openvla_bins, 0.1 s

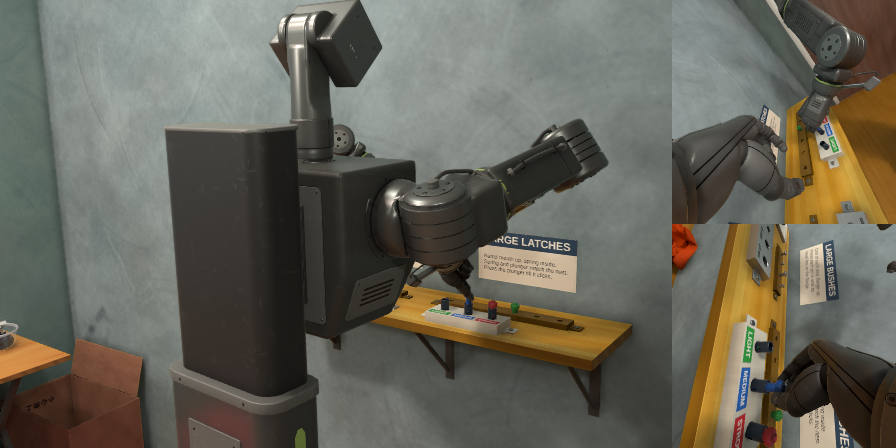R 262 142 1482, 61 75 26, -11 -24 96, 3, tips 11 27 104, 13 52 105, 5 34 89, -8 34 51, -17 33 46. L 123 -10 1556, 17 97 15, -93 11 34, 25, tips 13 -13 104, 13 -65 106, 5 -36 63, -8 -33 55, -18 -33 50. Camera 504, -3 -98 -20

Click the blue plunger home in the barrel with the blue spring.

128 129 128 128 128 128 0 128 128 128 128 128 128 128 128 128 128 128 128 128 128 128 128 128 128 128 128 128 79 128 128 128 128 128 128 128 128 128 128 128 128 128 128 128
